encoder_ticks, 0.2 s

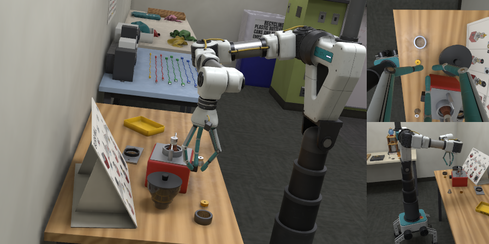R joints 77 13 -90 106 76 -90 132, 481 105 148, 0 1 -100, 77 -64 0, 27, tips 0 -21 198, 17 10 197, -17 10 197. Torso joints 405. Base. Camera 923 1397 772, -26 -91 -33, -96 23 14
2929,2193,1020,3249,2913,1022,3553,27,0,-21,198,17,10,197,-17,10,197,405,0,0,2048

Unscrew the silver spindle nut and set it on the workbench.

2958,2296,1077,3317,2965,973,3669,24,0,-21,198,18,10,198,-17,10,198,405,0,0,2048
